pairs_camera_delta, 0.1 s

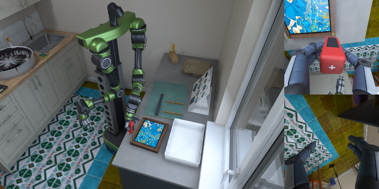R -478 282 1749, 21 89 41, 74 13 -66, 84, tips 0 -51 146, 12 50 147, -12 50 147. L -86 240 1558, 3 74 67, -52 59 -62, 35, tips 0 27 145, 12 -26 146, -12 -26 146. Base. Camera 1443, -3 -74 -67

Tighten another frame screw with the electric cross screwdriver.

R: position x=+0 y=+0 z=+0 grip=+1 thumb thumb_x=+0 thumb_y=+0 thumb_z=+0 index index_x=+0 index_y=+0 index_z=+0 middle middle_x=+0 middle_y=+0 middle_z=+0 | L: position x=+29 y=-43 z=+35 rotation rx=+0.1 ry=-1.9 rz=-2.1 grip=-15 thumb thumb_x=+0 thumb_y=-29 thumb_z=-11 index index_x=+0 index_y=+26 index_z=-10 middle middle_x=+0 middle_y=+26 middle_z=-10 | base forward=+0 left=+0 turn_left=+0.0
